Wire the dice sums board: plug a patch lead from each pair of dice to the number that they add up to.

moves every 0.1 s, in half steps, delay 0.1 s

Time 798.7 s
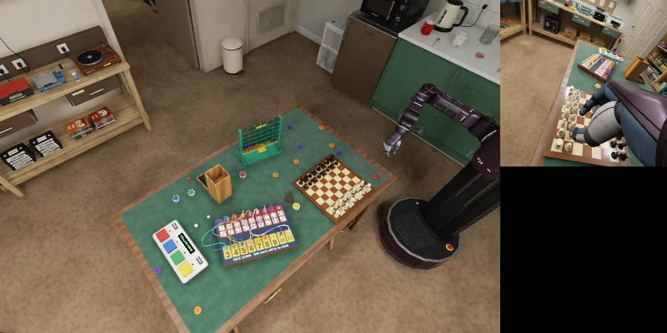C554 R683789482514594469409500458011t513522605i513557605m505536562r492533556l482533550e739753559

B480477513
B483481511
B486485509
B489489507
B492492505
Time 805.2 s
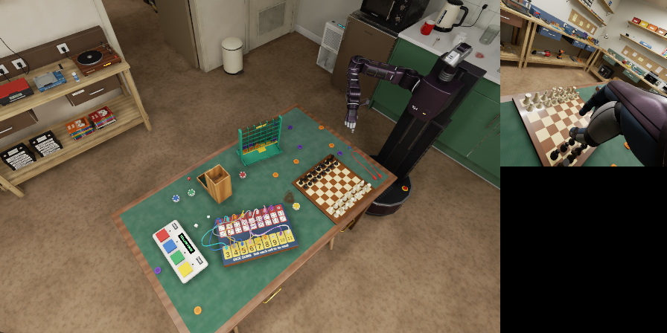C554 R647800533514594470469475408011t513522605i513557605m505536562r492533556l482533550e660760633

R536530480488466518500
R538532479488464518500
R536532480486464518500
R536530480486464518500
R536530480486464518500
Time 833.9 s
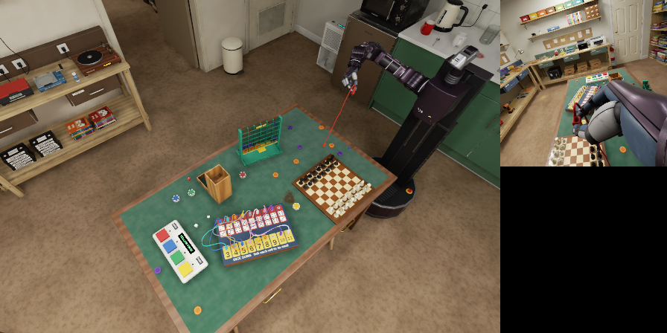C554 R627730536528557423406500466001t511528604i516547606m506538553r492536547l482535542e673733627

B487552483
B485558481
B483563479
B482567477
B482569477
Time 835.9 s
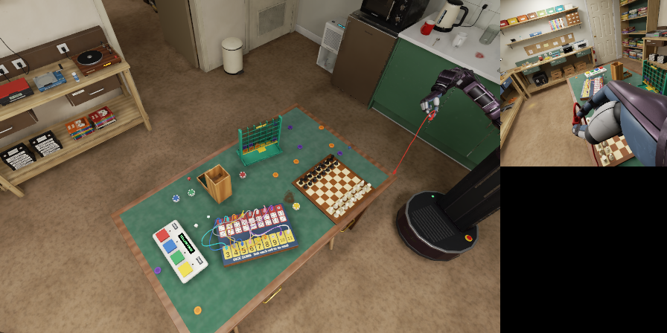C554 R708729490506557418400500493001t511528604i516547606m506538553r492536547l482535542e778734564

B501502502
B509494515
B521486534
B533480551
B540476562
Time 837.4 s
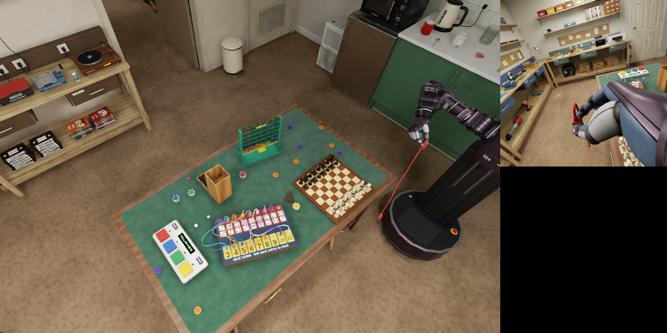C554 R682729447529557424407500464001t511528604i516547606m506538553r492536547l482535542e727733538

hold
hold
hold
hold
hold
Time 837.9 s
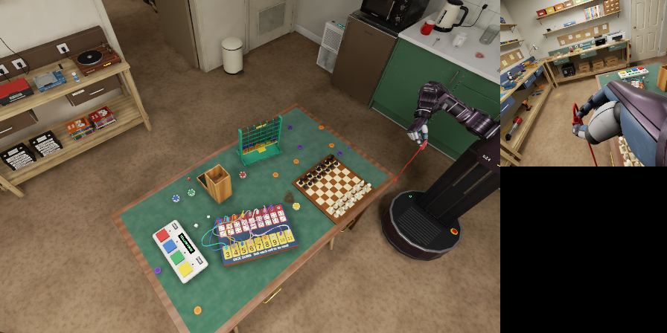C554 R682730447530557424407500464001t511528604i516547606m506538553r492536547l482535542e727733538

hold
B501501500
B504503498
B508505495
B513508492
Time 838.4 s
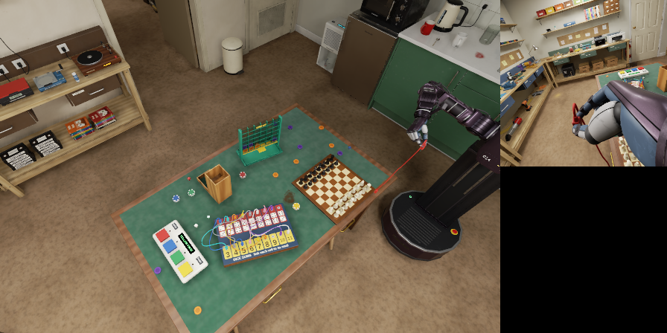C554 R681729447529557423407500464001t511528604i516547606m506538553r492536547l482535542e727733537

B517512490
B522515487
B526517485
B530520482
B534523480
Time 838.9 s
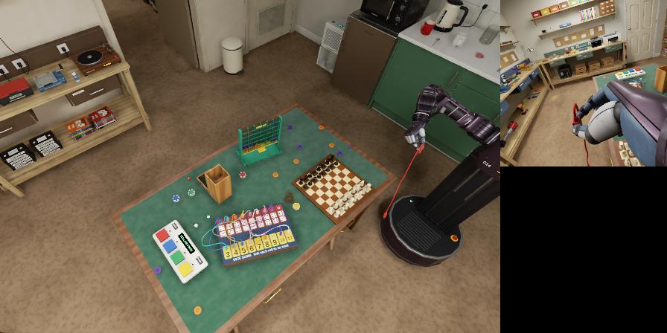C554 R675729441526557422405500468001t511528604i516547606m506538553r492536547l482535542e725733531

B539525478
B543527476
B546530473
B548532471
B552534470
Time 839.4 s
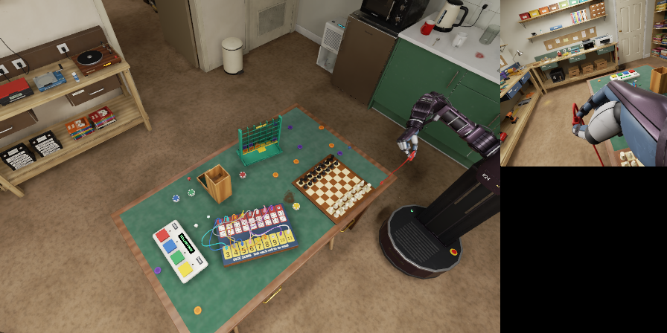C554 R663730431519557420403500477001t511528604i516547606m506538553r492536547l482535542e721733517

B555535469
B558536467
B560538465
B561539464
B563541463
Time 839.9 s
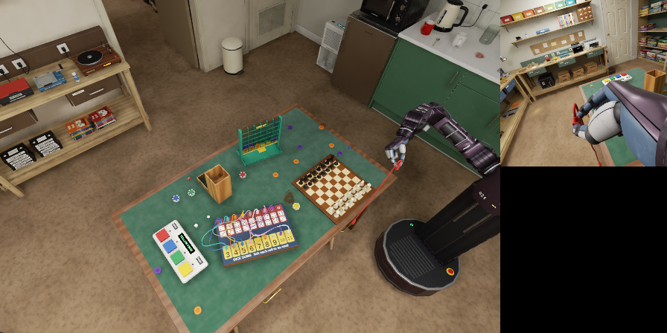C554 R645730419510557419401500488001t511528604i516547606m506538553r492536547l482535542e713733498

B566542462
B567542462
B567542462
B567542461
B568543460
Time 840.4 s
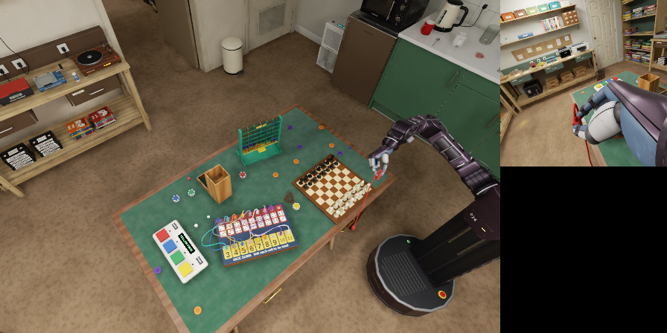C554 R620730407497557418400500503001t511528604i516547606m506538553r492536547l482535542e698733473

B566542462
B567543462
B566542462
B564540463
B562539464
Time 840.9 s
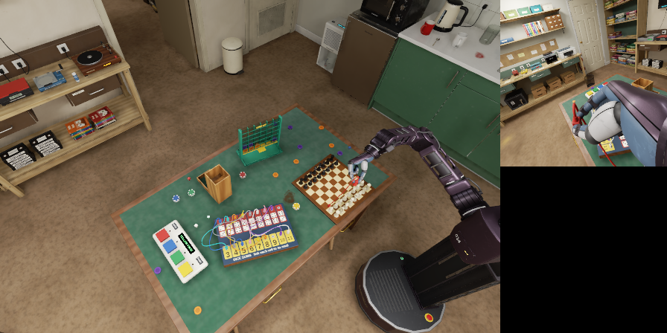C554 R598730399487557419401500515001t511528604i516547606m506538553r492536547l482535542e685733458

B560538465
B559538466
B556536468
B554535469
B550532471
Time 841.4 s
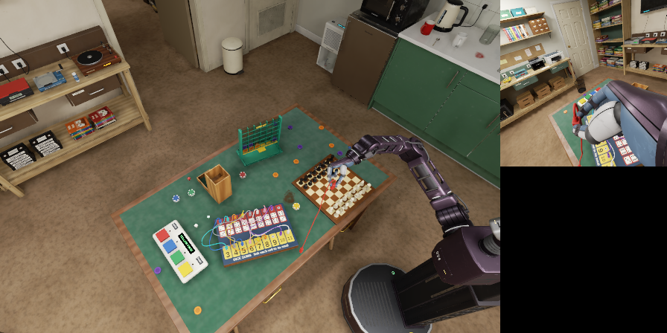C554 R576730395478557421404500527001t511528604i516547606m506538553r492536547l482535542e669733442

B547530472
B544528474
B540526477
B536524479
B532522481
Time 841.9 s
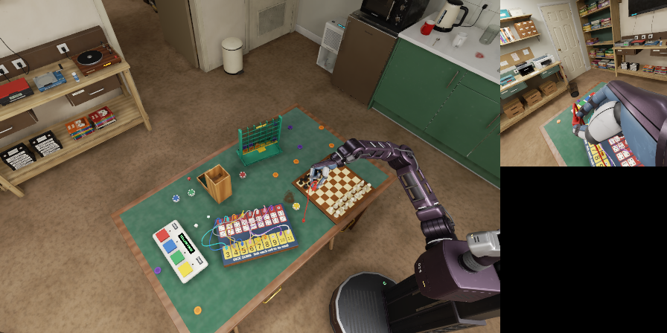C554 R559730394471557424407500536001t511528604i516547606m506538553r492536547l482535542e656734432

B528519483
B524516486
B519512489
B515510492
B511507494
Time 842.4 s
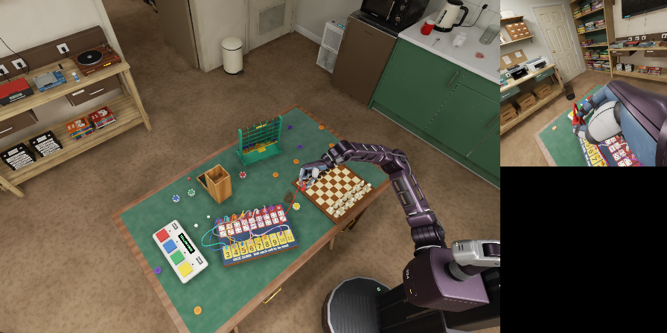C554 R549730394467557425409500541001t511528604i516547606m506538553r492536547l482535542e647733426

B506504496
hold
hold
hold
hold
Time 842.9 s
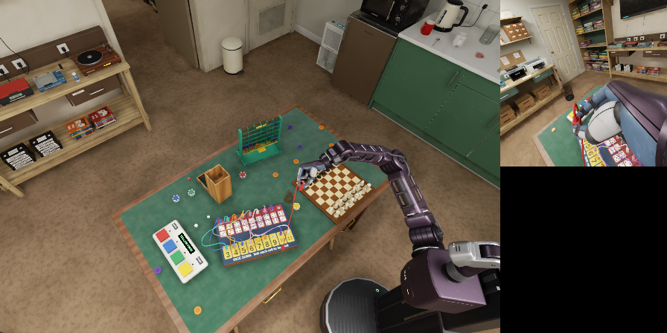C554 R548729394466557425409500542001t511528604i516547606m506538553r492536547l482535542e646733425

hold
hold
hold
hold
hold
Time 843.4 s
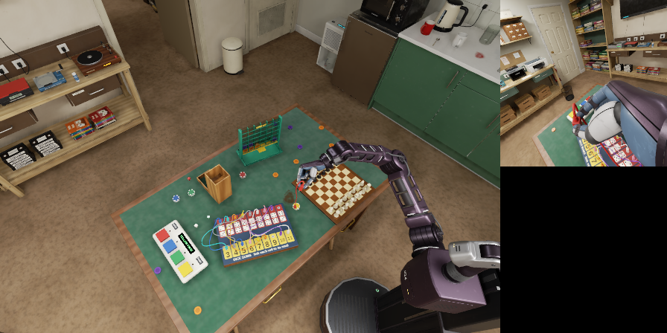C554 R548730394466557426409500542001t511528604i516547606m506538553r492536547l482535542e645733425

hold
hold
hold
hold
hold
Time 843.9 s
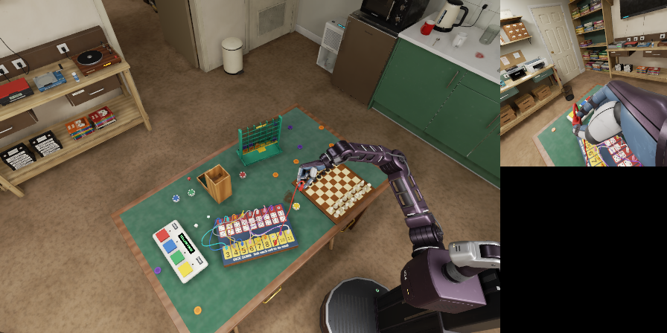C554 R548730394466557426409500542001t511528604i516547606m506538553r492536547l482535542e646733425

hold
hold
hold
hold
hold
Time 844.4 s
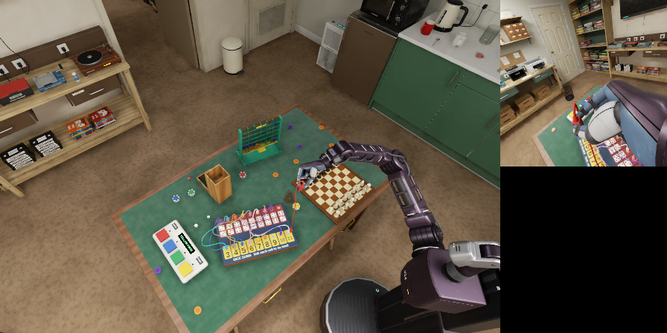C554 R548730394466557426409500542001t511528604i516547606m506538553r492536547l482535542e646733425

hold
hold
hold
hold
hold
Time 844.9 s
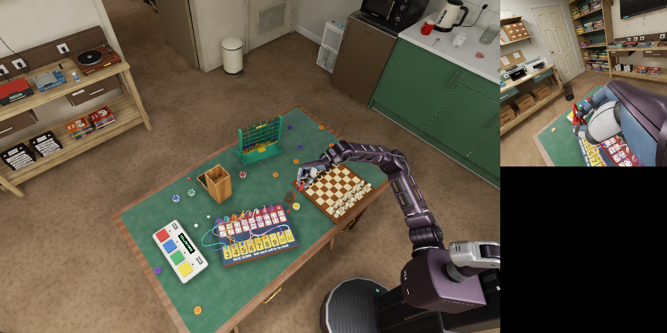C554 R548730394466557426409500542001t511528604i516547606m506538553r492536547l482535542e646733425

hold
hold
hold
hold
hold
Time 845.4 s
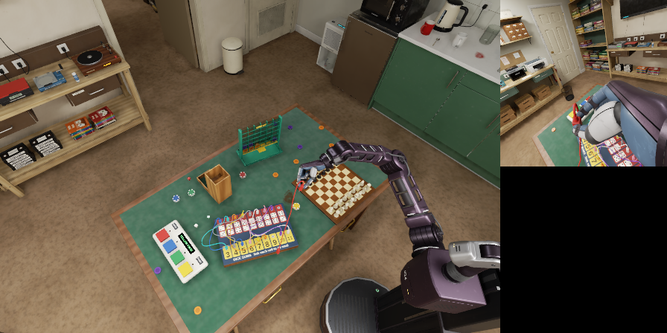C554 R548730394466557426409500542001t511528604i516547606m506538553r492536547l482535542e646733425

hold
hold
hold
hold
hold
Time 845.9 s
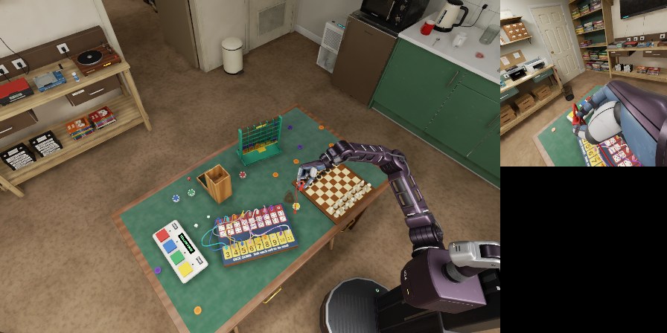C554 R548730394466557426409500542001t511528604i516547606m506538553r492536547l482535542e646733425

hold
R503510489509500495500
R505522480517500493500
R506542476521500492500
R505554480517500493500
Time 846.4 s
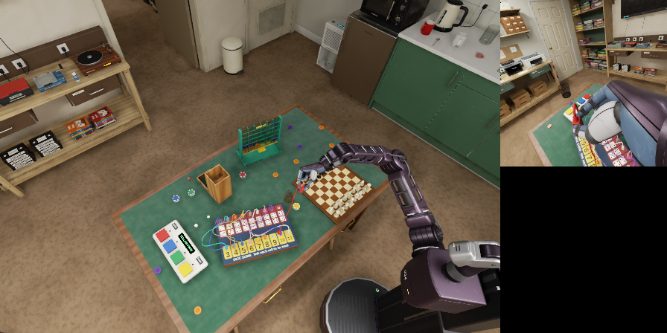C554 R549733392468563430409500542001t511528604i516547606m506538553r492536547l482535542e645733425

R501558489511500495500
R500548494
R500536492
R499522488
R500516484
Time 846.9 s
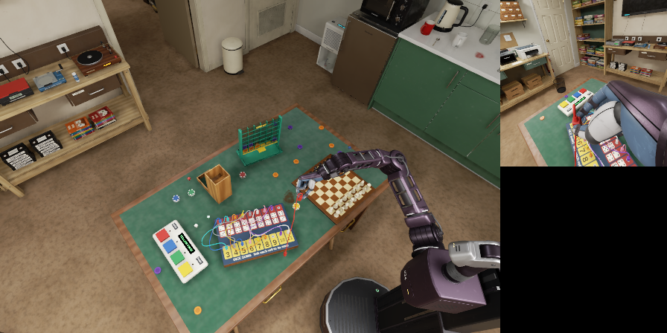C554 R549744390469568434409500542001t511528604i516547606m506538553r492536547l482535542e646735426

R501512481
R501514481
R498512486
R497508490
R497504495
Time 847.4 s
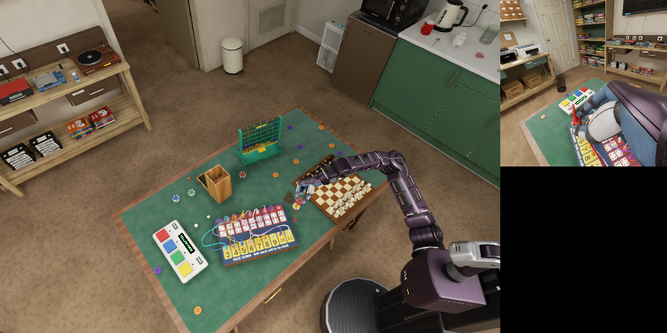C554 R548748387469568434409500542001t511528604i516547606m506538553r492536547l482535542e646736426

hold
hold
hold
hold
hold
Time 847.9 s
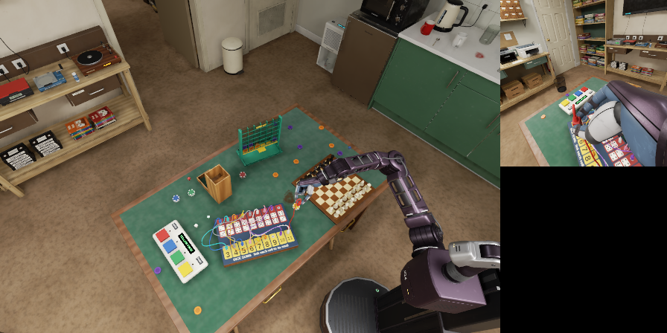C554 R548748387469568434409500542001t511528604i516547606m506538553r492536547l482535542e645736426

hold
hold
hold
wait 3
R506496507
R509496516
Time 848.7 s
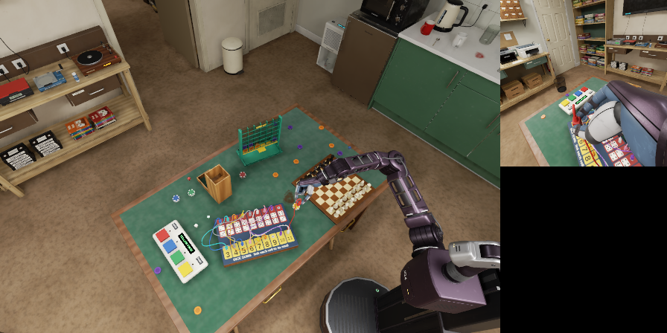C554 R548748387469568434409500542001t511528604i516547606m506538553r492536547l482535542e645736426

R513496524
R513496525
R513496525e516504506
R513494524
R510490522
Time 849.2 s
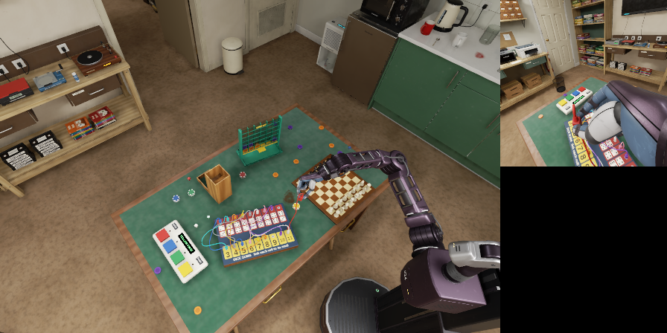C554 R550747393469568434409500542001t511528604i516547606m506538553r492536547l482535542e648738427

R510486522
R511482524
R513478524
R513464524
R513450524
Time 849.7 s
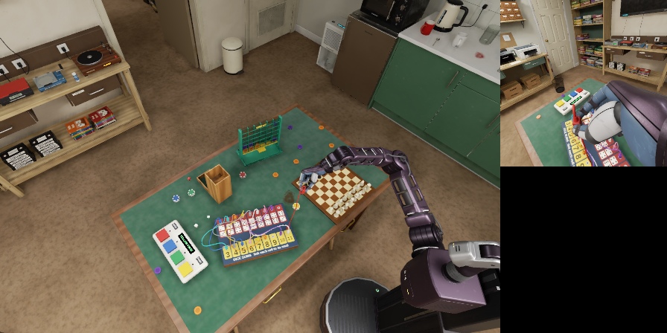C554 R553744399469568434409500542001t511528604i516547606m506538553r492536547l482535542e650738428

R510436520
R509428516
R507424511
R505426505
R501428498e483458476
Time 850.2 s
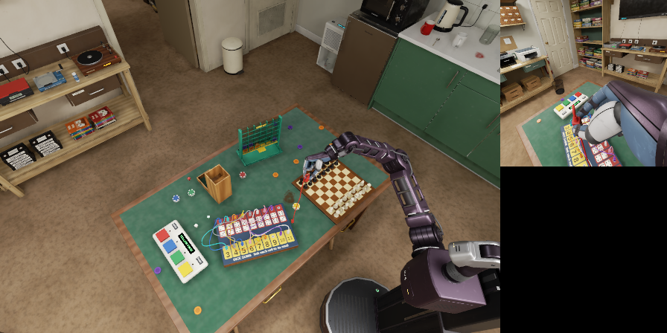C554 R555728404469568434409500542001t511528604i516547606m506538553r492536547l482535542e649733426

R499432490
R496452478
R494478469
R490494463
R490500461
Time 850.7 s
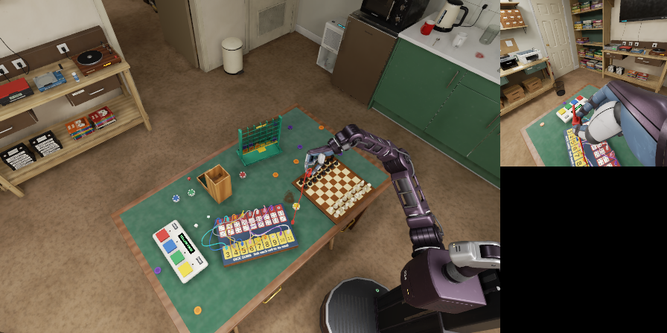C554 R554717401470568434409500542001t511528604i516547606m506538553r492536547l482535542e645726421

R489510459
R491526459
R493560467
R493592473
R493602473e515538525
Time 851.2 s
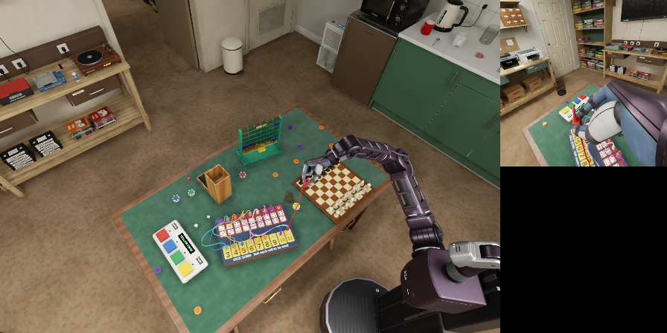C554 R551724392469569434409500542001t511528604i516547606m506538553r492536547l482535542e645727421

R491592467e511528518
R492570461
R492554461
R491536467
R492524477
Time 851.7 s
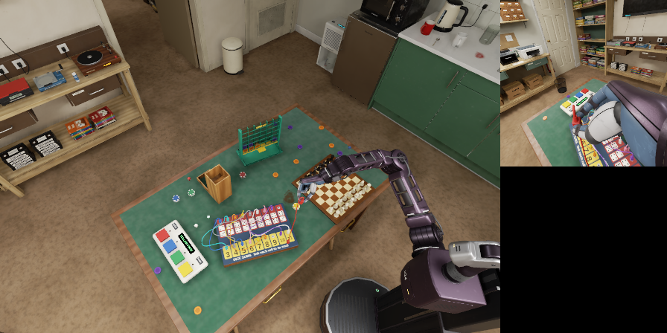C554 R549743385469568434409500542001t511528604i516547605m506538553r492536547l482535542e646733425

R494514485
R496512493
R497514495
R495514497
R497508497
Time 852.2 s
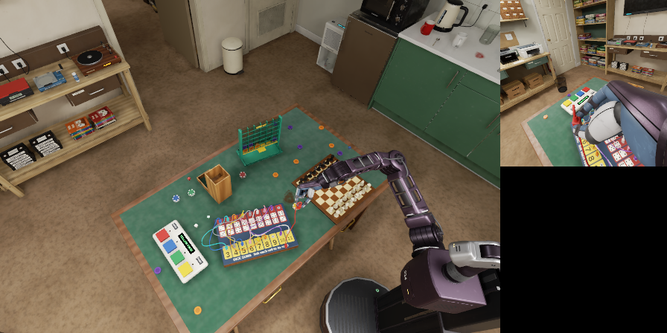C554 R547747382469568434409500542001t511528604i516547605m506538553r492536547l482535542e644734425

hold
hold
hold
hold
hold
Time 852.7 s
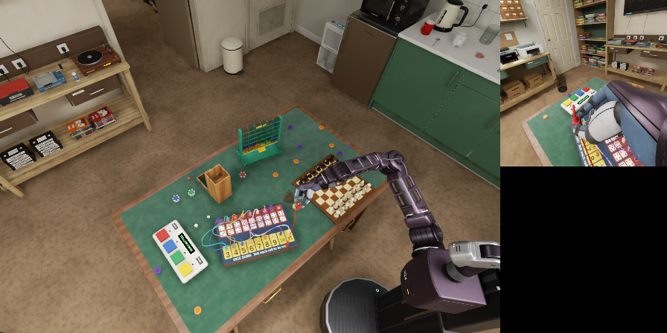C554 R547748382469568434409500542001t511528604i516547605m506538553r492536547l482535542e644734425

hold
hold
hold
hold
hold
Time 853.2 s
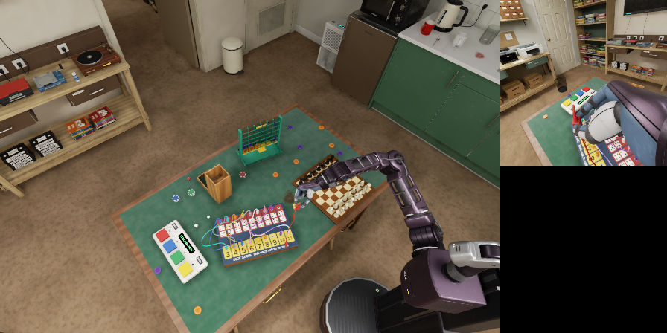C554 R547748382469568434409500542001t511528604i516547605m506538553r492536547l482535542e644734425

hold
R508496490
R512492482
R512484482
R505478488
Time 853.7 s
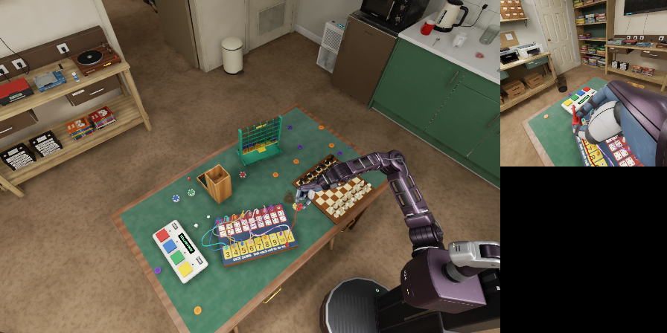C554 R548747381469568434409500542001t511528604i516547605m506538553r492536547l482535542e644734425

R502474493
R501470496
R505456495
R506442492e501474487
R508446498
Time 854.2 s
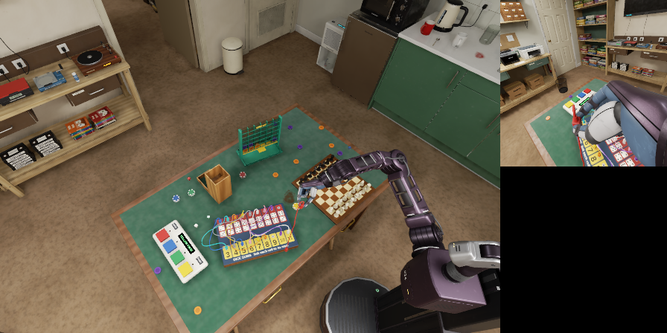C554 R549740380469568434409500542001t511528604i516547605m506538553r492536547l482535542e644731423

R506464507
R502504516
R499538519
R497556511
R499550504
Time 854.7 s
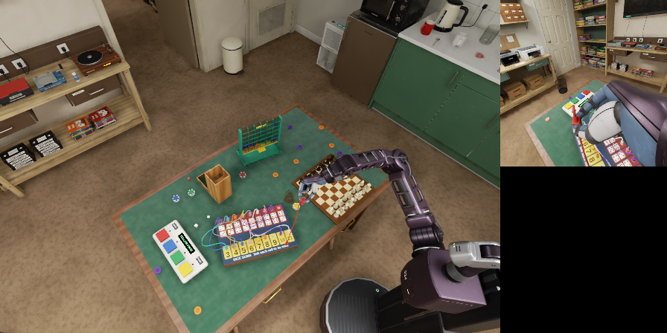C554 R549738383469568434409500542001t511528604i516547605m506538553r492536547l482535542e645730423

R499534502
R496522507
R493516514
R493516519
R494514516
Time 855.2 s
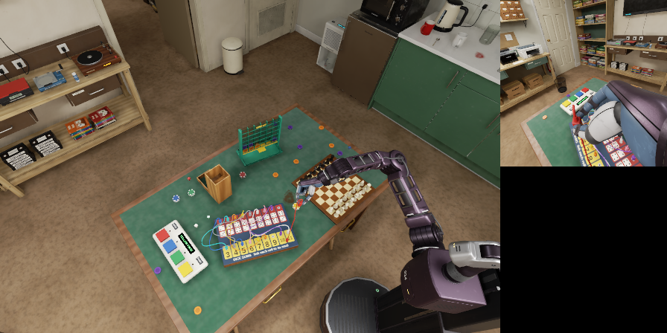C554 R548746385469568434409500542001t511528604i516547605m506538553r492536547l482535542e645734425

R495512512
R497508505
hold
hold
hold
